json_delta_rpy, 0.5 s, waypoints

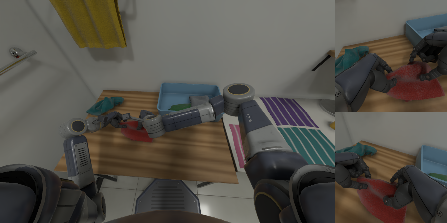R 432 157 93, 2 48 -88, 100 -2 2, 29, tips 15 16 124, 15 78 126, 7 43 74, -10 40 66, -22 39 59. L 431 237 82, 3 -50 -87, -100 -4 -2, 1, tips 15 -35 123, 16 -58 125, 6 -45 63, -10 -43 56, -22 -42 51. Base. Head 0 52. Camera 108 1 616, 61 0 -79, 0 -100 0

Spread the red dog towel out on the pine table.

{"right": {"position": {"x": 0.3, "y": -16.9, "z": 11.8}, "rotation": {"roll": -2.0, "pitch": 0.2, "yaw": 0.0}, "grip": 0.42, "thumb": {"thumb_x": -0.1, "thumb_y": -8.0, "thumb_z": 0.0}, "index": {"index_x": -0.1, "index_y": 7.4, "index_z": 0.0}, "middle": {"middle_x": 0.0, "middle_y": 0.0, "middle_z": 0.1}, "little": {"little_x": 0.2, "little_y": 0.0, "little_z": 0.1}}, "left": {"position": {"x": 0.0, "y": -0.1, "z": 0.1}, "grip": 0.00, "thumb": {"thumb_x": 1.2, "thumb_y": -8.5, "thumb_z": -2.1}, "index": {"index_x": 2.1, "index_y": 10.0, "index_z": -3.3}, "middle": {"middle_x": 0.0, "middle_y": -0.1, "middle_z": 0.0}, "ring": {"ring_x": -0.1, "ring_y": -0.3, "ring_z": -0.3}, "little": {"little_x": 0.4, "little_y": 0.2, "little_z": 0.4}}, "base": {"forward": 0.1, "left": -0.2, "turn_left": 0.0}}
